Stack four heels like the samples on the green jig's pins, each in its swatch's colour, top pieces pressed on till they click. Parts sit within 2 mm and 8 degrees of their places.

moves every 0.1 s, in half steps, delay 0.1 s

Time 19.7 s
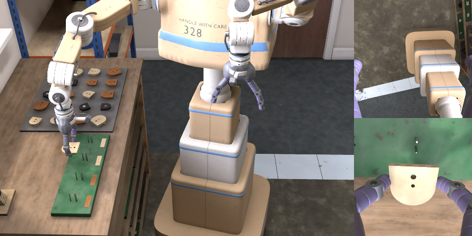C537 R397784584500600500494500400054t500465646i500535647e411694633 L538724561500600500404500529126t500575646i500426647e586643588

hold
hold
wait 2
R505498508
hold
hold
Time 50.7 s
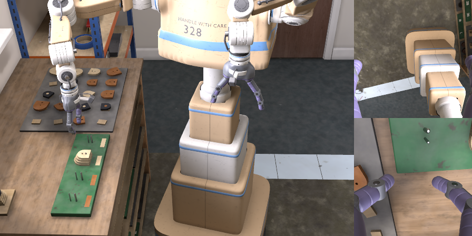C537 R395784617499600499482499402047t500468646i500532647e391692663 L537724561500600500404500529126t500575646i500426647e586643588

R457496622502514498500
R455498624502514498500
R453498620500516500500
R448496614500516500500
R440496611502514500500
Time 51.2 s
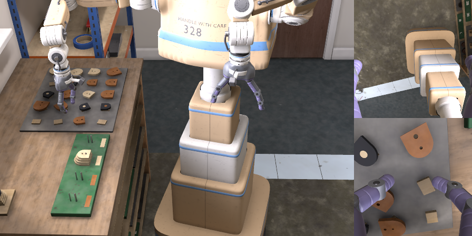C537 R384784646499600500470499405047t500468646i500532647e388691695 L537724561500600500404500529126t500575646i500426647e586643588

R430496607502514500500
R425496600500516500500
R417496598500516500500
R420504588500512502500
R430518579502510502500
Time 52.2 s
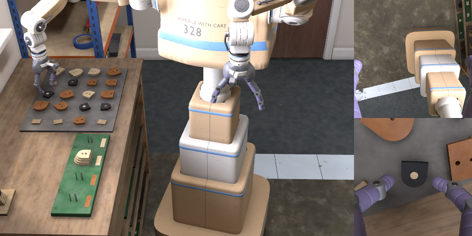C537 R352791689500600500453500412047t500468646i500532647e392690712 L537724561500600500404500529126t500575646i500426647e586644588

hold
hold
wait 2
R504496498
hold
hold
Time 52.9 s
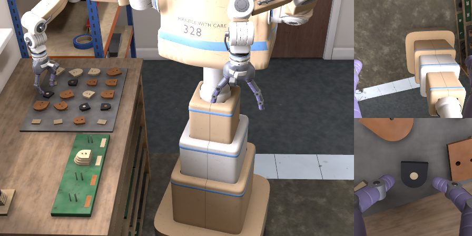C537 R352791689500600500453500412047t500468646i500532647e392690712 L538724561500600500404500529126t500575646i500426647e586644588

hold
R502510500
R502522500
R504526500
R504522502t500506500i500494500
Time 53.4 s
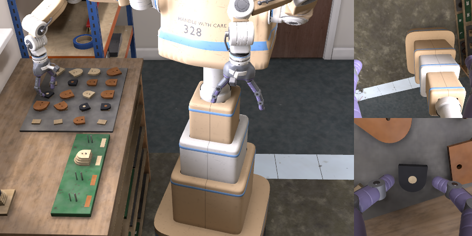C537 R352794688500600500453500412047t500468646i500532647e391690710 L538724561500600500404500529126t500575646i500426647e586644588

R502514502
R502506502t500506500
R504500502t500506500i500494500
Rt500502499i500498499
Rt500504499i500492498
R502494500t500505498i500490497
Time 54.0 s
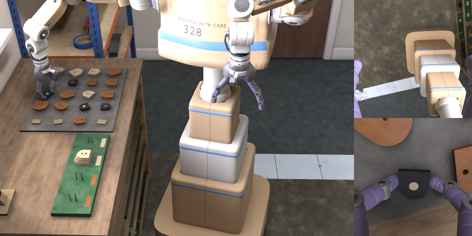C537 R352798688500600500453500412036t500475647i500527647e391691708 L538724561500600500404500529126t500575646i500426647e586644588

R502480502t500506498
R504460498t500507498
R515438483e508496523
R529428462500496500500
R549448430500490500500
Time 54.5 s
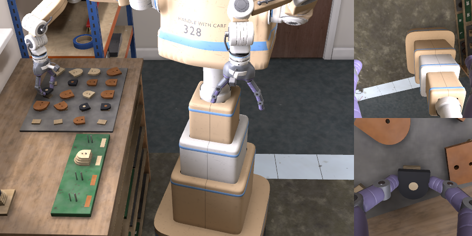C537 R353790687500600500453500412034t500475646i500526646e392690712 L537724561500600500404500529126t500575646i500426647e586644588

R565474401502486500500
R574492384502484498500
R576496384500484498500
R576498386500484498500
R576496388500484500500
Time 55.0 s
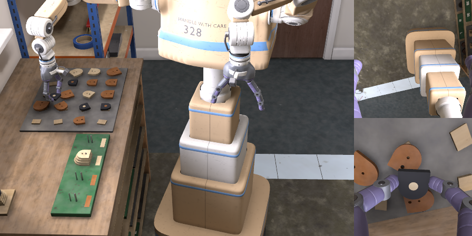C537 R369784662500600501464500407034t500475646i500526646e390690705 L537724561500600500404500529126t500575646i500426647e586644588

R576496386498484500500
R576496384498484498500e496502392
R572498384500484498500
R564496383500484500500
R555498382498484500500
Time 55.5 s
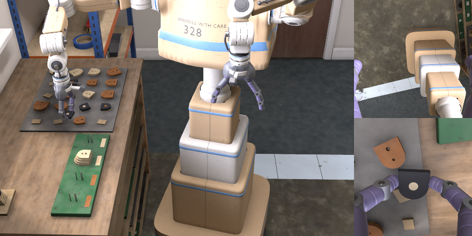C537 R387784630500600501478501402034t500475646i500526646e388692678 L538724561500600500404500529126t500575646i500426647e586644588

R549496374498484500500
R537496373500484500500
R527496380498486500500
R522496396498490500500
R516498421
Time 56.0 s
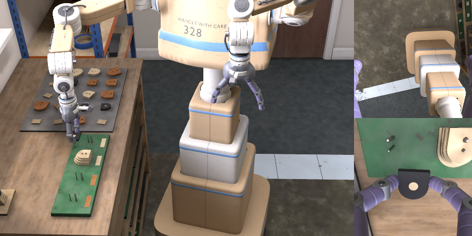C537 R398784597500600501492501400034t500475646i500526646e400694646 L538724561500600500404500529126t500575646i500426647e586644588

R510498447498498502500
R506496467
R503496486
R504496498
hold
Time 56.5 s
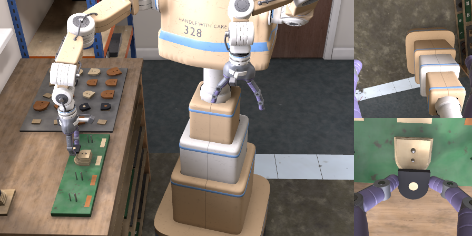C537 R400784583500600501494501400034t500475646i500526646e412695632 L538724561500600500404500529126t500575646i500426647e586643588

hold
hold
hold
R502496506
R503496508
hold
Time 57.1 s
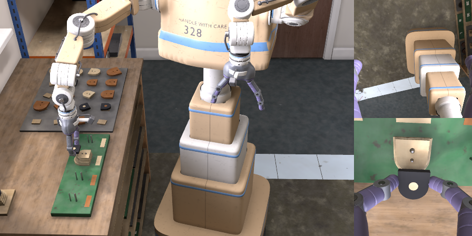C537 R400784584500600500494500400034t500475646i500526646e412695632 L538724561500600500404500529126t500575646i500426647e586643588

hold
hold
R514496503
R524498504
R533500506500498500500
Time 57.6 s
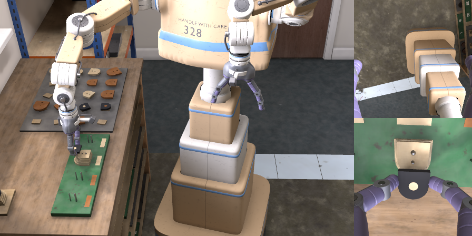C537 R401784584500600500494500400034t500475646i500526646e411695633 L537724561500600500404500529126t500575646i500426647e586643588

R536502503
R532506504e508500495
R522508504
R512508503
R506508504
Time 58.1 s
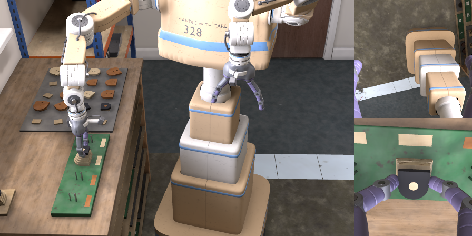C537 R408787584500600500495500400034t500475646i500526646e411695633 L538724561500600500404500529126t500575646i500426647e586643588

R502506502
R502506502
R502502504
hold
hold
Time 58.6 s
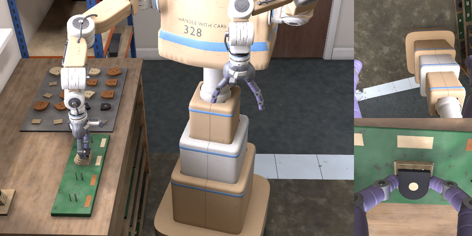C537 R408789584500600500495500400034t500475646i500526647e412697633 L538724561500600500404500529126t500575646i500426647e586643588

hold
Rt500503499i500495499
R504494504t500500501i500499500
Rt500498500i500502500
R502494504t500496500i500504500
R498486502
R494476500t500506500i500495500
R494478502t500505500i500495500
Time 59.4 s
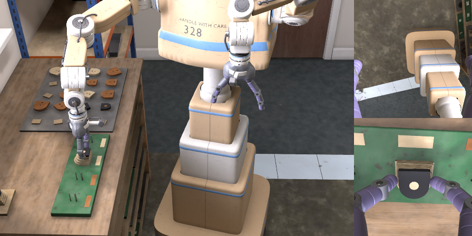C537 R408788584500600500495500400042t500472646i500530647e411696633 L538724561500600500404500529126t500575646i500426647e586643588

R498486502t500505500i500495500
R502492504t500505500i500495500
R502492504t500505500i500495500
R502492504t500505500i500495500
Rt500505500i500495500
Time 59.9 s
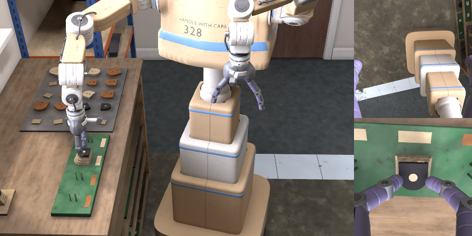C537 R407785584500600500495500400028t500479646i500524647e411694633 L538724561500600500404500529126t500575646i500426647e586643588

Rt500505500i500495500
Rt500505500i500495500
Rt500505500i500495500
Rt500505500i500495500
Rt500505500i500495500
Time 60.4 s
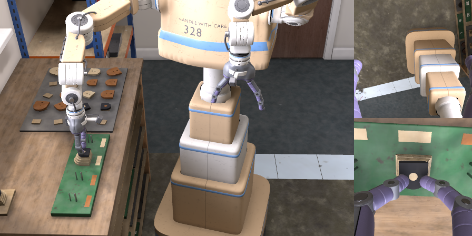C537 R407784584500600500495500400012t500487646i500516647e411694633 L538724561500600500404500529126t500575646i500426647e586643588

Rt500505500i500494500
R504500504t500505500i500494500
R502502504i500494500
R502502502i500494500
R502504502t500515492i500478488
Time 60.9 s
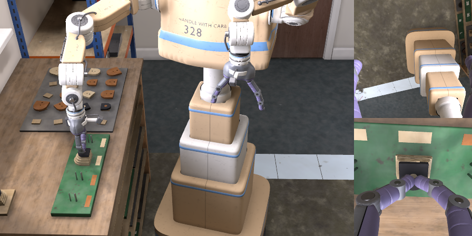C537 R407785584500600500495500400000t500494646i500509647e411695633 L538724561500600500404500529126t500575646i500426647e586643588

R504506504t500520489i500472483
R504512506
R504516504t500532476i500455462
R502520504t500535472i500452456
R502524504t500534473
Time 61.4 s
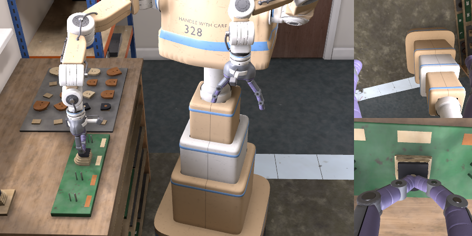C537 R407786584500600500495500400000t500496645i500506646e412695633 L538724561500600500404500529126t500575646i500426647e586643588

R502526506t500534475i500453459
R502526506t500532477i500454462
Rt500532476i500454461
Rt500533475i500453459
Ri500453458
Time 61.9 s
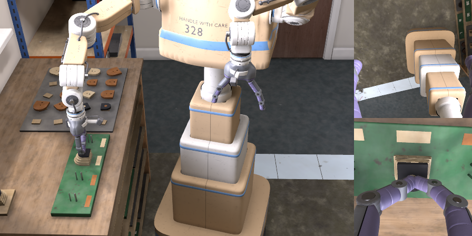C537 R407786583500600500495500400000t500497644i500506645e412696632 L538724561500600500404500529126t500575646i500426647e585644588

R502524506i500453459
R502514506t500521485i500465474
R502504506t500495498i500496495
R502498506t500476502i500521501
R504492506t500475502i500524502
R505488508t500477503
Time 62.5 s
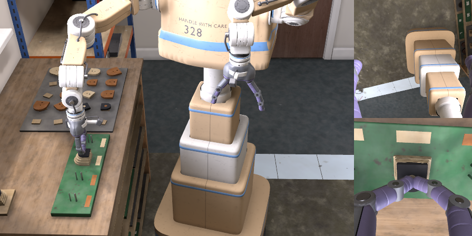C537 R407787583500600500495500400000t500492643i500507644e412696632 L537724560500600500404500529126t500575646i500426647e585644588

R504490506t500486501
R502492504t500496500
Rt500500501
Rt500502500
hold
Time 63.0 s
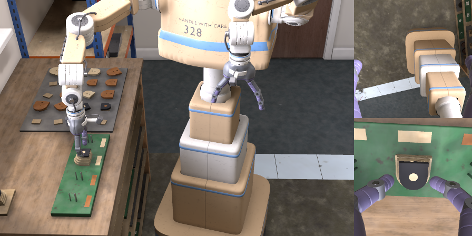C537 R407785584500600500495500400044t500468646i500529647e411695633 L538724561500600500404500529126t500575646i500426647e586643588

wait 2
R504498504
R504502504
R502506504
R502508502t500505500i500495500
R504508502
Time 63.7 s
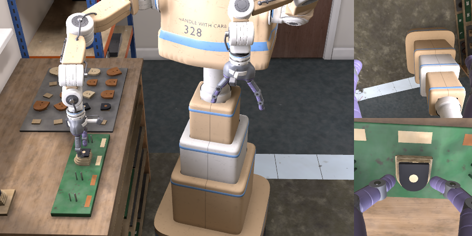C537 R407786584500600500495500400043t500470646i500529647e411695633 L538724561500600500404500529126t500575646i500426647e586643588

R504510504t500505500i500495500
Rt500505500i500500501
Rt500502499i500496499
Rt500503499i500494498
R502498502t500503499i500492498
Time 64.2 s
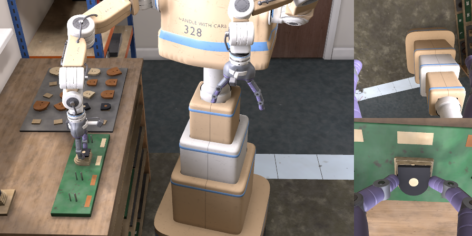C537 R407788584500600500495500400036t500475646i500527647e412697633 L538724561500600500404500529126t500575646i500426647e586643588

hold
R502496504
R502492504i500494499
R502490504
R502490504
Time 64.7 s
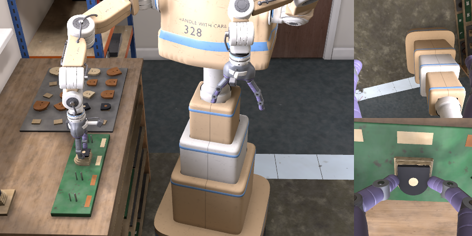C537 R407788584500600500495500400035t500474646i500526647e412697633 L538724561500600500404500529126t500575646i500426647e586643588

R502488504
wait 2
Rt500502500i500494499
hold
Ri500496499
R504494504t500501500i500499500
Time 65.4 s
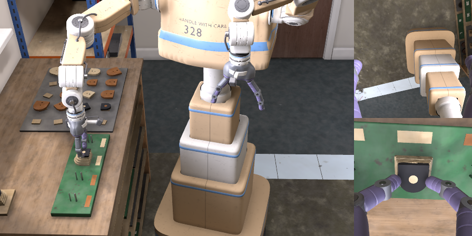C537 R407787584500600500495500400030t500477646i500524647e411696633 L538724561500600500404500529126t500575646i500426647e586643588

R502492506t500499500i500501500
R497484516t500497500i500503500
R488478531t500494500i500506500e476478524
R475482562500504500500t500487500i500513500e452478552
R461492593500506500500t500485500i500515500e436484579
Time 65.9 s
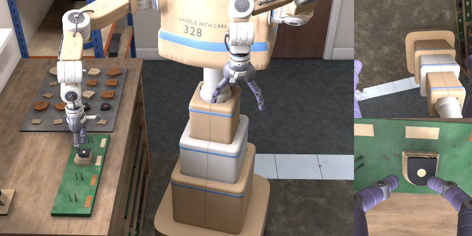C537 R405784588500600500495500400038t500473646i500527647e408693636 L538724561500600500404500529126t500575646i500426647e586643588

R448498616500508500500t500488500
R445496624500510500500
R445496626500512500500
R447496622502512500500
R447496622502512498500
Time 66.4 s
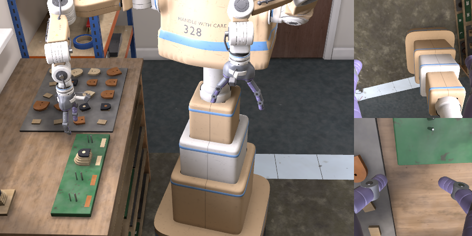C537 R391784618499600499486499401065t500459646i500540647e391691664 L537724561500600500404500529126t500575646i500426647e586643588

R445496624502512500500
R445498624500512500500
R443498627500512500500
R443496625500512500500
R447496622502512500500
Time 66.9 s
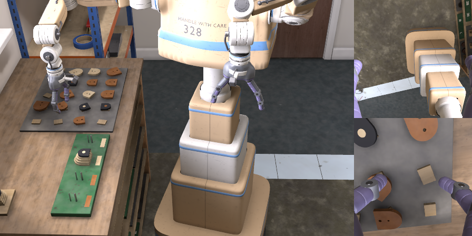C537 R376784651500600499475499403065t500459646i500541647e388690696 L537724561500600500404500529126t500575646i500426647e586643588

R449496624502512500500
R451496628500512502500e526500578
R459496625500512502500e531502572
R464498631502512502500
R470498635502512500500
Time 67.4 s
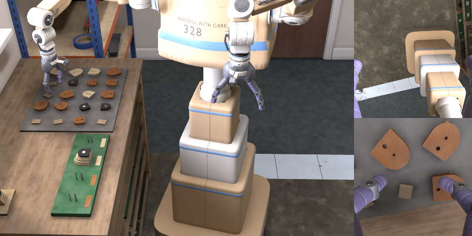C537 R363784685500600499464500407065t500459646i500541647e395690718 L538724561500600500404500529126t500575646i500426647e586644588

R476496632500512500500
R480496634500512502500
R484498636502512502500e522496532
R485510621502510502500e509506517
R484522605500506500500e496516496
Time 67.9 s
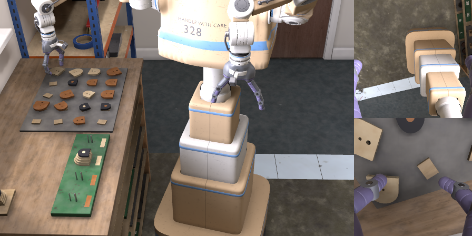C537 R357784720500600500455500411065t500459646i500541647e403688731 L538724561500600500404500529126t500575646i500426647e586644588

R488530575
R491528543
R495516518
hold
hold
